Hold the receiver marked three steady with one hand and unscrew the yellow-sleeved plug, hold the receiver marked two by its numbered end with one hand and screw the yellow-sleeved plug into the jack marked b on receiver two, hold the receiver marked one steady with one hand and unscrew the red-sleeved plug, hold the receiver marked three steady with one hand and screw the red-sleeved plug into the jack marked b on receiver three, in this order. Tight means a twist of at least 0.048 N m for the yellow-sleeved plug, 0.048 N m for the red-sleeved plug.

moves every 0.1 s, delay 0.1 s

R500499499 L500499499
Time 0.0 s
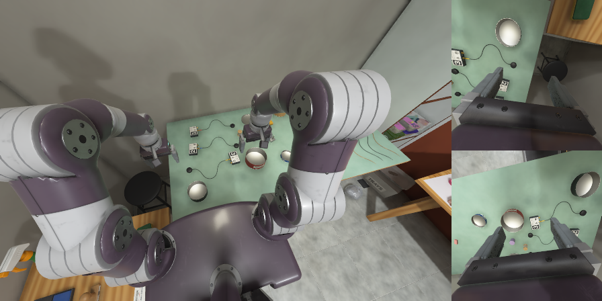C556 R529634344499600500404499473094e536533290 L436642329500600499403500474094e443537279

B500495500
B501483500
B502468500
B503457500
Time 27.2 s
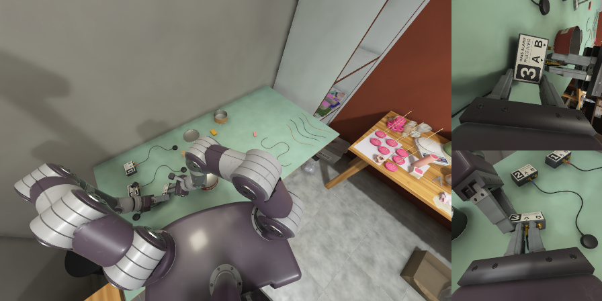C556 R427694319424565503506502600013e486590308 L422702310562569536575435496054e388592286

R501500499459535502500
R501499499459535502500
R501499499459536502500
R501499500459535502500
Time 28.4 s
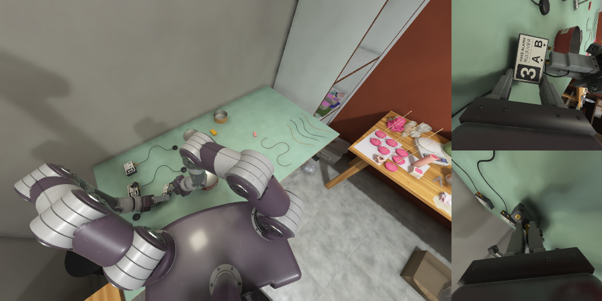C556 R427694319424565504554567449013e482589310 L422702310562569536575434496054e388592286

hold
hold
hold
hold
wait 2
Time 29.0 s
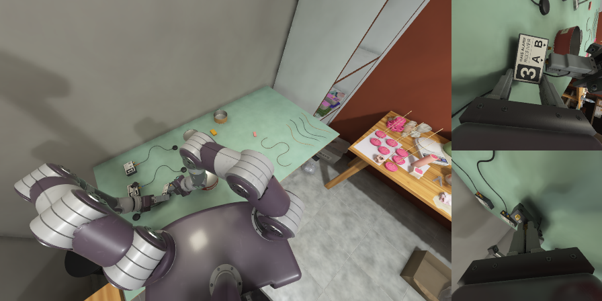C556 R427694319424565503554567449007e482589310 L422702310562569536575434496054e388592286

hold
R501499500503497500500
R501499500518485499500
R501499500533472499500
R501499499540467499500
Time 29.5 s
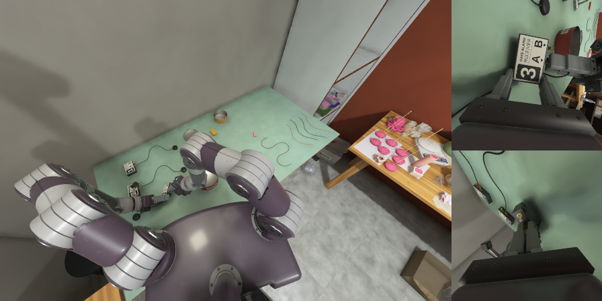C556 R427694319424565503562574472007e483589310 L422702310562569536575434496054e388592286

R501499499542465499500
R501499500541465499500
R501499500541465498500
R501499500542465498500
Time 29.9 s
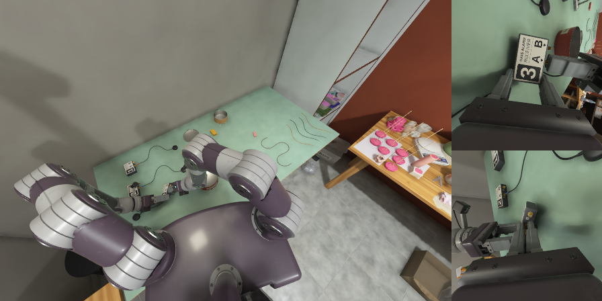C556 R427695319424565503557564552007e484590309 L422702310562569537576435496054e388592286

R501499499541465499500
R501499499541465499500
R501498499542465499500
R501498499542464499500
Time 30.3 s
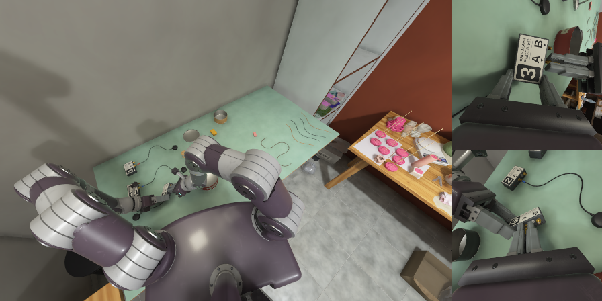C556 R427695319424565504515512598007e486590308 L422702310562569536575435496054e388592286

R501499499541464498500e502501499
R501499500541465498500
R501499499541465499500
R501499499541464499500
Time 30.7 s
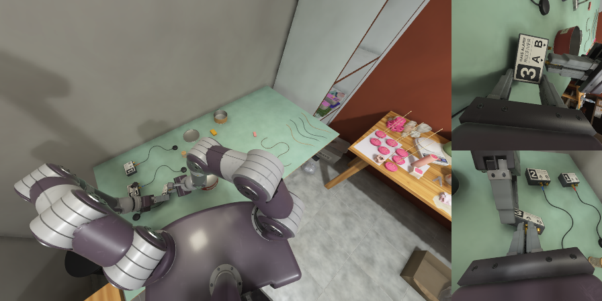C556 R427695319424565504463452580007e488591307 L422702310562569536575434496054e388592286

R501499499541464498500
R501499499542465498500
R501499499541465499500
R501499499541465499500
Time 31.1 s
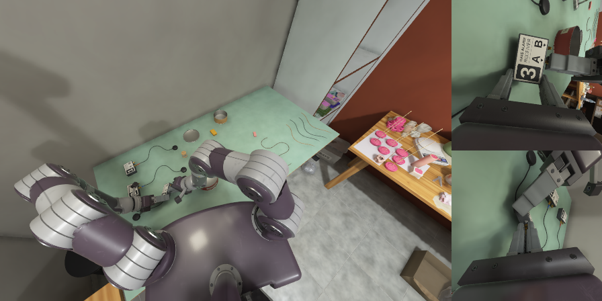C556 R427694319424565504436424508007e490592305 L422702310562569536575435496054e388592286

R501499499538467498500
R501499499524480499500
R501499499508493500500
hold
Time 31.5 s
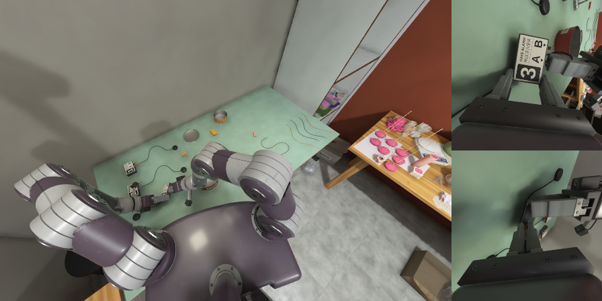C556 R427694319424565504442434451007e492593304 L422702310562569536576435496054e388592286

hold
R501499499500500500510
R502499499500500500506
hold
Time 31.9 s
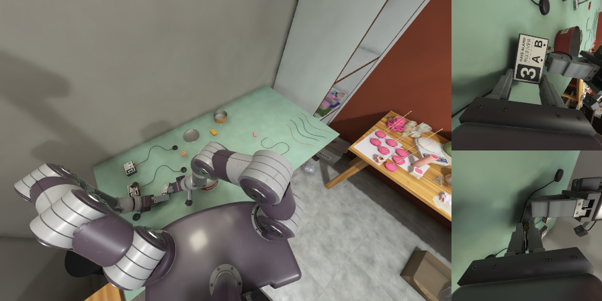C556 R427694319424565503442435451017e492593304 L422702310562569536575434496054e388592286

hold
R501499499497503500500
R501499499482515501500
R501500499467528502500
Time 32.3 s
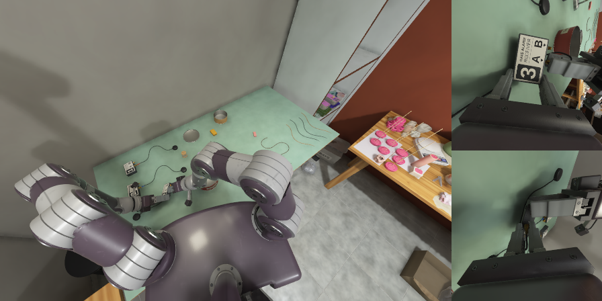C556 R427694319424565503440432458013e492592304 L422702310562569536575435496054e388592286

R501499500460534502500
R501499500459535502500
R501499499459536502500
R501499499459535502500
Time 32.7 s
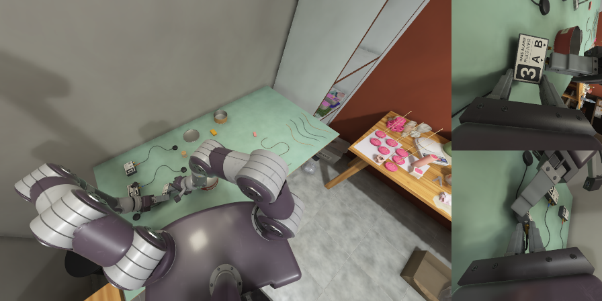C556 R427695319424565503440428535013e490592306 L422702310562569536575435496054e388592286

R501499499458535502500
R501499500459535502500
R501499499459535502500
R501499499459535502500
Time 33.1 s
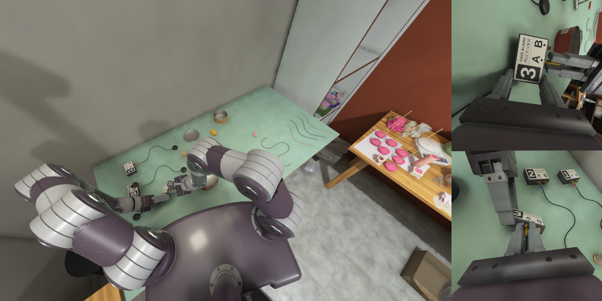C556 R427695319424565503479471593013e488591307 L422702310562569536575435496054e388592286

R501499499459535502500
R501499500459536502500
R502499499459535502500
R501499499459535502500
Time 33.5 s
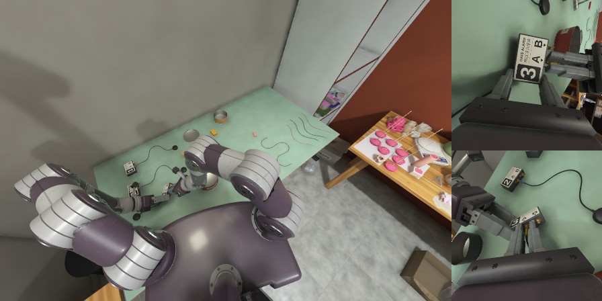C556 R427695319424565503532533589013e486590308 L422702310562569536575435496054e388592286

R501499500459535502500
R502499499459535502500
R501499499458536502500
R501499499458536502500
